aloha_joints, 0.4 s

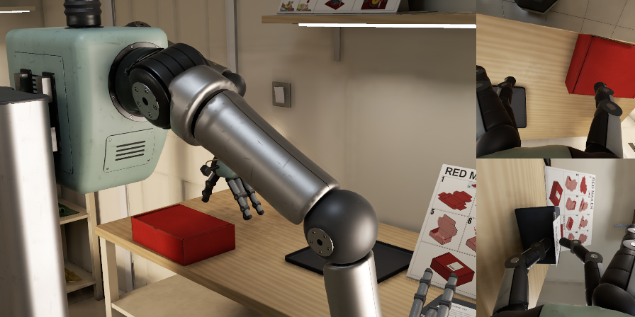R joints 19 64 -98 69 71 11 85, 488 -472 75, 96 27 -10, 10 2 99, 12, tips 0 -16 145, 23 103 129, 0 14 146, -23 103 129. L joints 99 27 -117 101 -72 2 78, 504 166 169, -1 11 -99, -9 99 11, 126, tips 0 75 145, 23 -103 129, 0 -74 147, -23 -102 130. Torso joints 923. Base. Camera -509 -1070 685, 63 74 -24, 75 -66 -3
[1.723, 0.464, -2.045, 1.763, -1.257, 0.035, 1.365, 1.00, 0.000, 0.075, 0.145, 0.023, -0.103, 0.129, 0.000, -0.074, 0.147, -0.023, -0.102, 0.130, 0.332, 1.114, -1.704, 1.203, 1.239, 0.192, 1.483, 0.09, 0.000, -0.016, 0.145, 0.023, 0.103, 0.129, 0.000, 0.014, 0.146, -0.023, 0.103, 0.129, 0.923, 0.000, 0.000, 0.000]

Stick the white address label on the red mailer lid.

[1.723, 0.464, -2.045, 1.763, -1.257, 0.035, 1.365, 1.00, 0.000, 0.075, 0.145, 0.023, -0.103, 0.129, 0.000, -0.074, 0.147, -0.023, -0.103, 0.128, 0.334, 1.117, -1.704, 1.207, 1.237, 0.191, 1.481, 0.02, 0.000, -0.010, 0.144, 0.023, 0.103, 0.129, 0.000, 0.010, 0.146, -0.023, 0.103, 0.129, 0.923, 0.000, 0.000, 0.000]
